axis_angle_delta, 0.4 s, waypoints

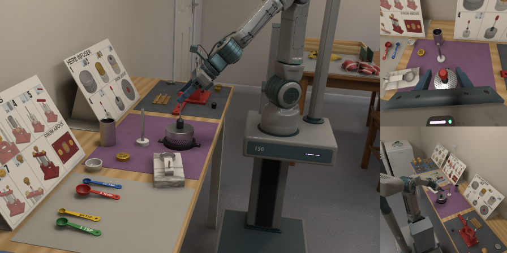R 314 -355 181, 13 -68 -72, -98 -18 0, 60. Base. Camera 1668 -102 651, -91 -14 -39, -17 98 4

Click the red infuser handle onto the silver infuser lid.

position: -0.2 1.6 1.6; rotation: 0.08 0.00 -1.00 0.1; gripper: 6.3
base: 0.0 0.0 0.0
